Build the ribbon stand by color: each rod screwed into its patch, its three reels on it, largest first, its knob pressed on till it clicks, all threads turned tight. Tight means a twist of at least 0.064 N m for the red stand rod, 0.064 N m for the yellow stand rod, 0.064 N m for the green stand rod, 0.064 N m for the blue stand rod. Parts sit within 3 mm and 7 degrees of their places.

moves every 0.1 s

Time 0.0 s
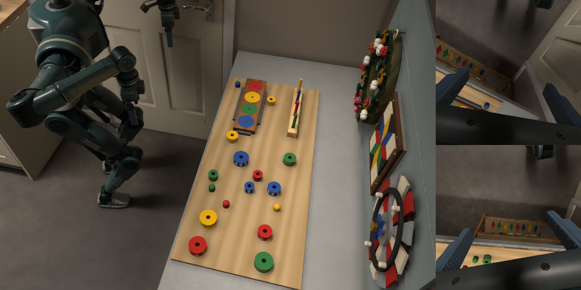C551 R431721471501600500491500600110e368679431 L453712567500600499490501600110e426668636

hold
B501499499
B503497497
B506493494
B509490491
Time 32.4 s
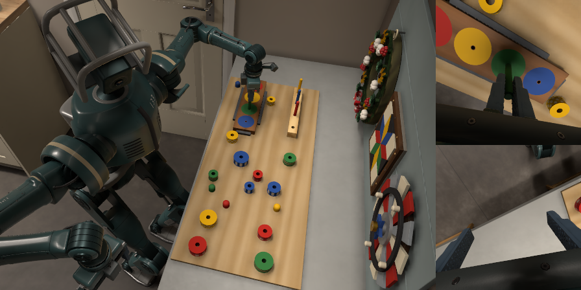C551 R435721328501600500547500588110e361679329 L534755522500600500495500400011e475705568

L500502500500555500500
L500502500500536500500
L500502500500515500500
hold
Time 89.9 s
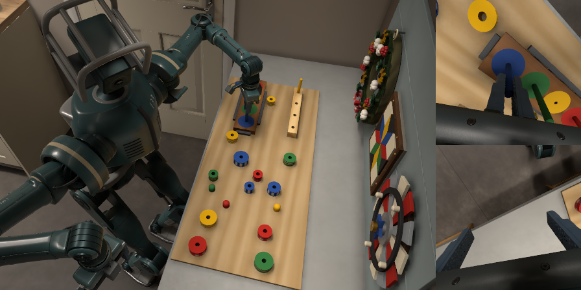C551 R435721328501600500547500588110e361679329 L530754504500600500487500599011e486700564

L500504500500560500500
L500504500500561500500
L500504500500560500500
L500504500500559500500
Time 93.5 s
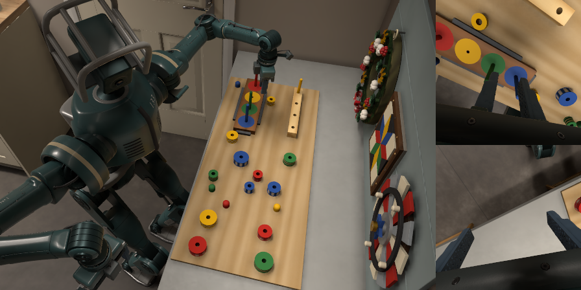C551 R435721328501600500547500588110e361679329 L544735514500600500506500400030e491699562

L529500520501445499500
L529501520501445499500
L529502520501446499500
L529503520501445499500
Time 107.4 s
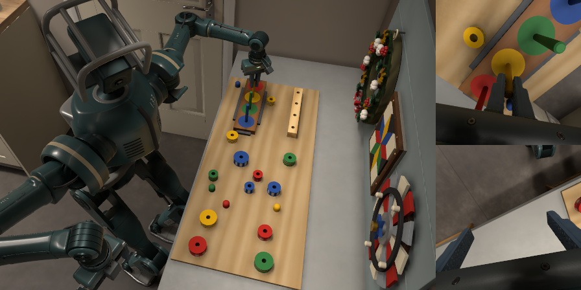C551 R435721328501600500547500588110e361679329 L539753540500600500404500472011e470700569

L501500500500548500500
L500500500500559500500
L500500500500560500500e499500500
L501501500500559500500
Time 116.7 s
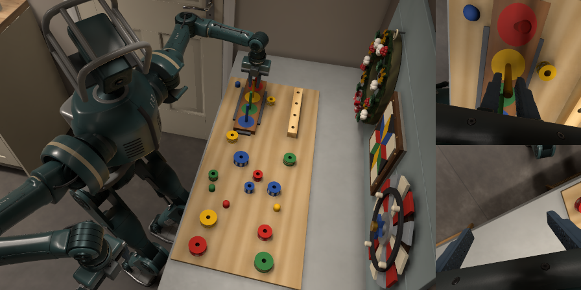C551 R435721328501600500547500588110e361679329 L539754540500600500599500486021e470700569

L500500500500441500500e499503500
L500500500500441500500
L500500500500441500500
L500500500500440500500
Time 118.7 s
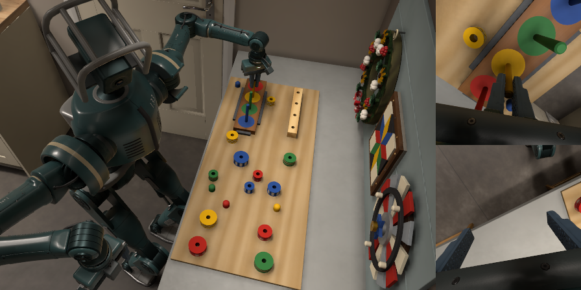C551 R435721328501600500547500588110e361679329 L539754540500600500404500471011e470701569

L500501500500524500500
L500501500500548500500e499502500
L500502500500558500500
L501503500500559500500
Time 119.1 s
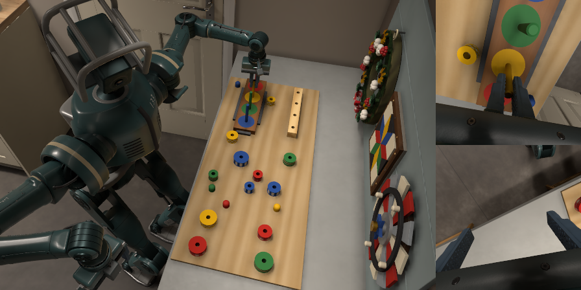C551 R435721328501600500547500588110e361679329 L539754540500600500403500526011e470701569

L501503500500560500500e500500500
L501504500500560500500
L501504500500559500500
L501504500500559500500e499501500
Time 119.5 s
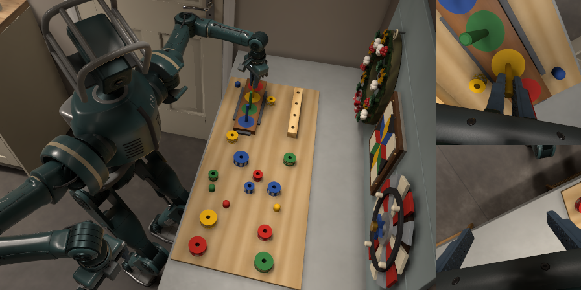C551 R435721328501600500547500588110e361679329 L539754540500600500458500591011e470700569

L501504500500560500500e500503500
L501504500500559500500e501499500
L501504500500560500500e500498500
L501504500500559500500e500499500
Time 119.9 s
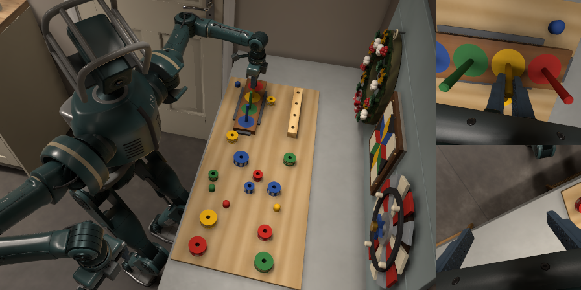C551 R435721328501600500547500588110e361679329 L539754540500600500543500590011e470701569

L501504500500559500500e500499500
L501504500500559500500e500499500
L501504500500560500500e500500500
L501504500500559500500e500500500
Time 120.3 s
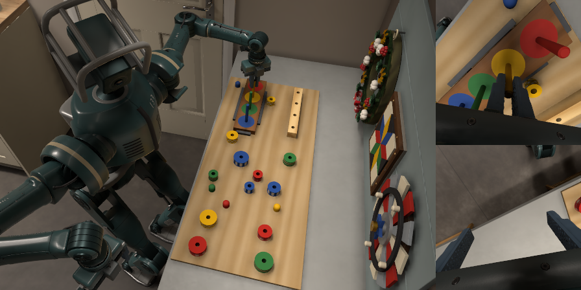C551 R435721328501600500547500588110e361679329 L539754540500600500597500526011e470701569

L501504500500560500500e500500500
L500504500500559500500e500499500
L500503500500560500500e502500499
L500503500500560501500
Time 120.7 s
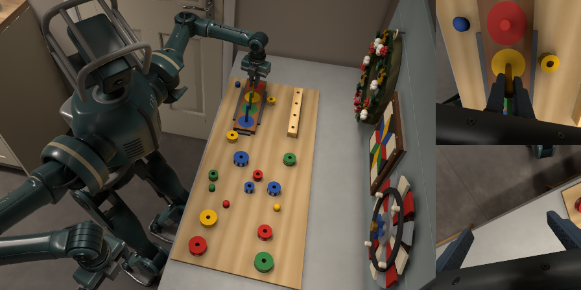C551 R435721328501600500547500588110e361679329 L539754540500600500582500443012e470701569

L501503500500559500500
L500502500500560500500e499500500
L500502500500561500500
L500502500500556501500
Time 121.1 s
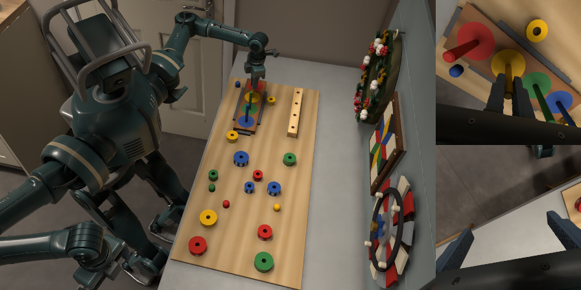C551 R435721328501600500547500588110e361679329 L539754540501600500510500400011e470700569

L500502500500536501500e500500500
L500502500500513500500
hold
hold
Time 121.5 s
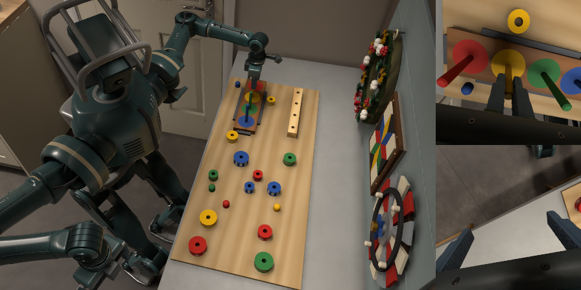C551 R435721328501600500547500588110e361679329 L539754540500600500478500402011e470700569

L500501500500500500515
hold
hold
L500501500
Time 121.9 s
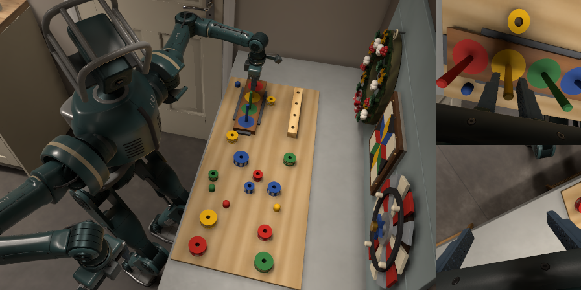C551 R435721328501600500547500588110e361679329 L539755540500600500478500402026e470700569

hold
hold
L500496500
L500489500
L500481499
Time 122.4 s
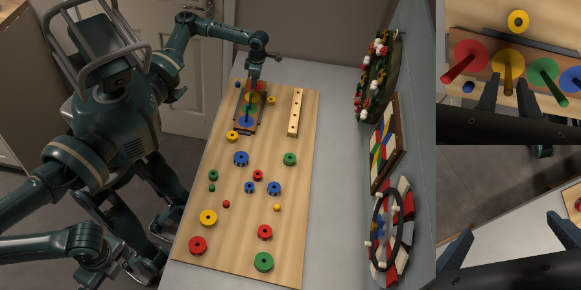C551 R435721328501600500547500588110e361679329 L539752540500600500478500402026e470700569

L500475499
L498476492500500500540
L493482479500500500540
L488489464500500501540e509503498
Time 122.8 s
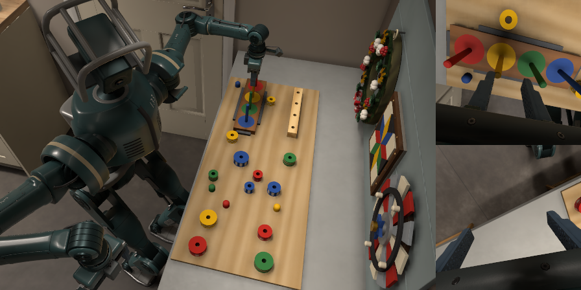C551 R435721328501600500547500588110e361679329 L537743534501600500478500402045e471700569

L484493451e515502497
L482496444500500500500e520500495
L480498440
L480500439
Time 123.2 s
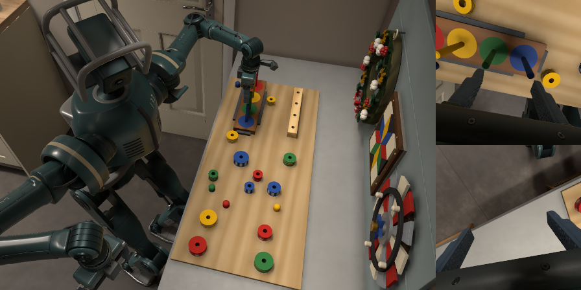C551 R435721328501600500547500588110e361679329 L529741510501600500478501402071e480700567

L480502440
L480503441
L480503441
L480504441
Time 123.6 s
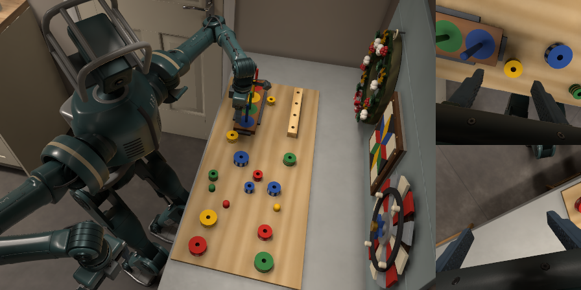C551 R435721328501600500547500588110e361679329 L521742485501600501478501403071e498698558

L480505439
L481506440e550494450
L480506441
L481506441
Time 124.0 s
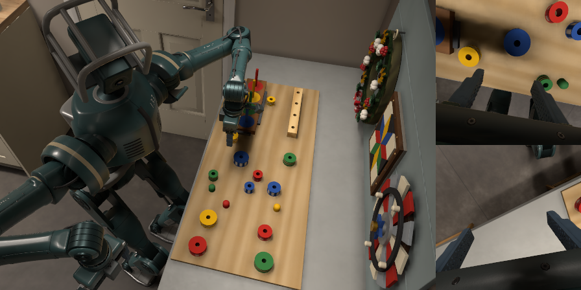C551 R435721328501600500547500588110e361679329 L513745459500600500478501403071e520695536

L481507441
L481508440
L480509441e519498430
L481509441
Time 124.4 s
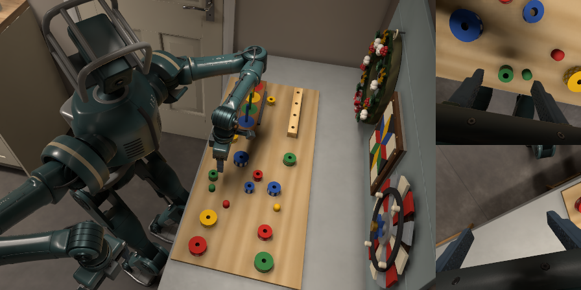C551 R435721328501600500547500588110e361679329 L505748437500600500478500402071e533695506

L481509441
L481510441
L482510440
L482510441
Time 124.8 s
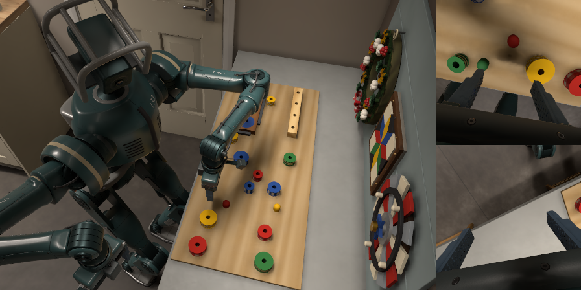C551 R435721328501600500547500588110e361679329 L496752408499600500478500402071e532697478

L482511441499500499500e482503441
L482512441e477503444
L482512441e472505445
L483513444
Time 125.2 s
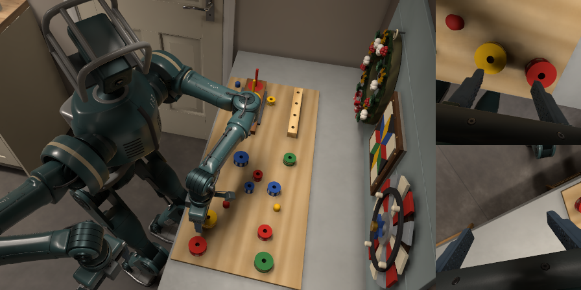C551 R435721328501600500547500588110e361679329 L487757384500600501478501402071e523699453

L485512448
L489509458
L493506472
L498504484
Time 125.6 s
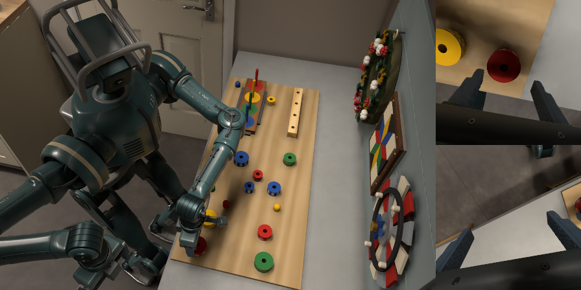C551 R435721328501600500547500588110e361679329 L482761368500600500478500402071e511702438

hold
L501500499
hold
hold
L502504503
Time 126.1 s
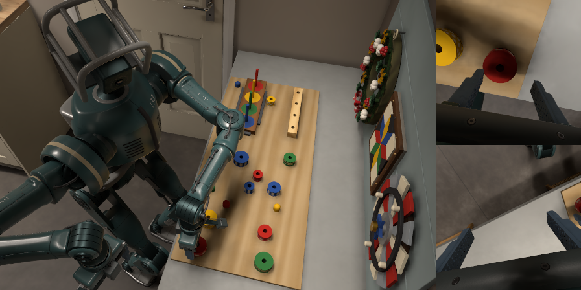C551 R435721328501600500547500588110e361679329 L483761367500600500478500402071e510703437

L504509506
L505516508
L504520509
L503518506
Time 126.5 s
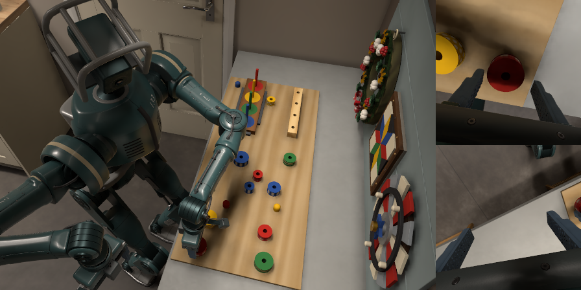C551 R435721328501600500547500588110e361679329 L484767370500600500478500402071e512706440

L501513502
L500507500
hold
hold
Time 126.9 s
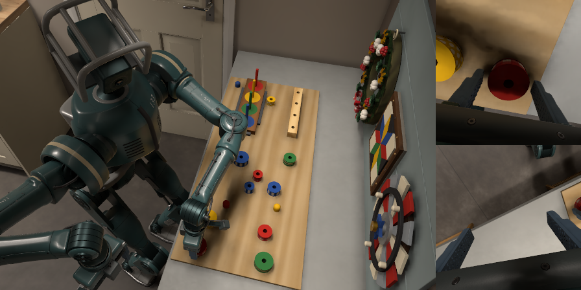C551 R435721328501600500547500588110e361679329 L485771371500600500478500402071e512708440

hold
L500500500500500500460
L500500500500500500460
L500500500500500500460
L500500500500500500460
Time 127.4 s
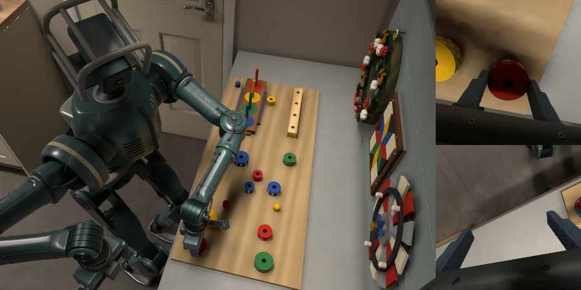C551 R435721328501600500547500588110e361679329 L485771371500600500478500402057e512708440

L500500500500500500490
L500500500500500500490
L500496500500500500490e500495499
L500489500e501489499
L502481508e507489506
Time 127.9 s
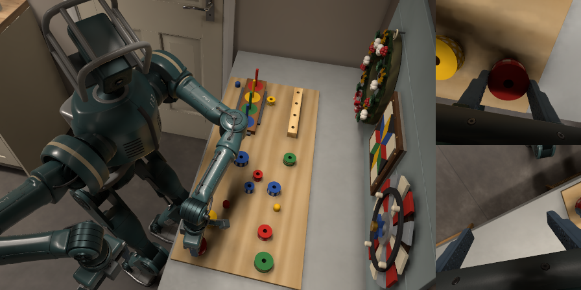C551 R435721328501600500547500588110e361679329 L485769371500600500478500402057e513706440

L507474522e517487518
L513472538500499500500e526483531
L516474549501497500500
L517477555501494500500
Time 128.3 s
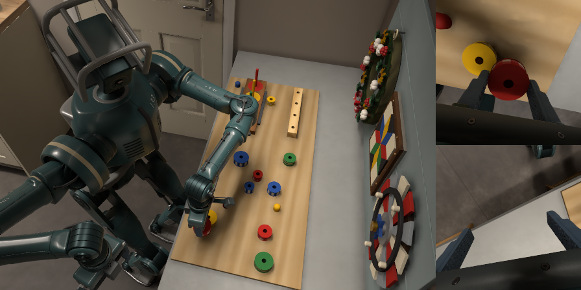C551 R435721328501600500547500588110e361679329 L489757385501600499480499402057e522699452

L518480558501492501500
L519482559501491501500
L519484559501491501500
L519485560501491500500e512491561
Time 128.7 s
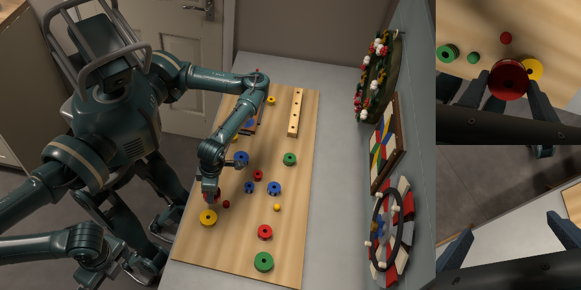C551 R435721328501600500547500588110e361679329 L496750407500600499490499400057e532696476

L519487560501490500500e507492564
L519488560501490500500e501492567
L519488560501491501500
L519489560501491501500
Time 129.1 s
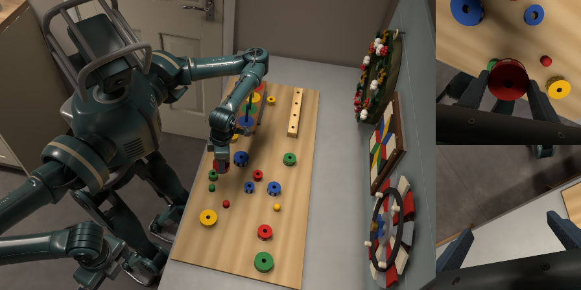C551 R435721328501600500547500588110e361679329 L505744435500600499505499400057e533693505

L520490561500490500500
L520491561500490500500
L519491560501491500500
L520492560501491500500
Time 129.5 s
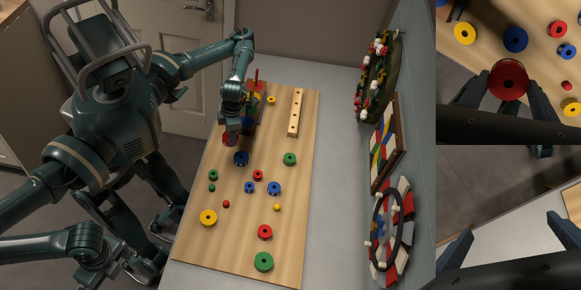C551 R435721328501600500547500588110e361679329 L513740461500600499519499402057e521694535

L520493560501491500500
L520494561501491500500
L519494560501491500500
L520494561500490500500
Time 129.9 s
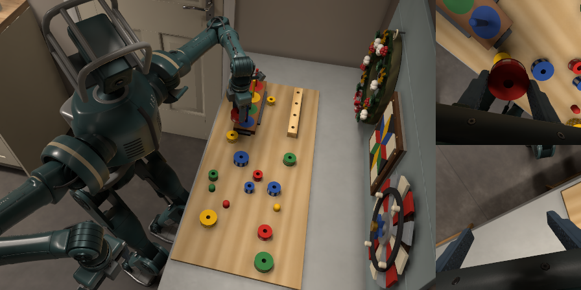C551 R435721328501600500547500588110e361679329 L521737487500600500532500405057e500697557

L520495561500490500500
Re499500500 L520496561501491500500e457508520
L520497561501491500500e464508514
L520498560501491500500e470507510
